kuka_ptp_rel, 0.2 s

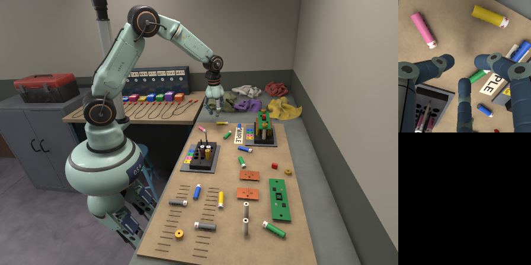R joints -37 28 98 -6 48 47, 399 311 970, 0 0 -100, 99 -11 0, 30, tips 0 -23 147, 20 11 146, -20 11 146. Torso joints 288. Base. Camera 570 -714 1455, -22 84 -50, 97 20 -9

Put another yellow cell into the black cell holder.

PTP_REL {A1 -3.27, A2 5.89, A3 -5.10, A4 -0.57, A5 -0.57, A6 -0.59}
GRIP(29.3)
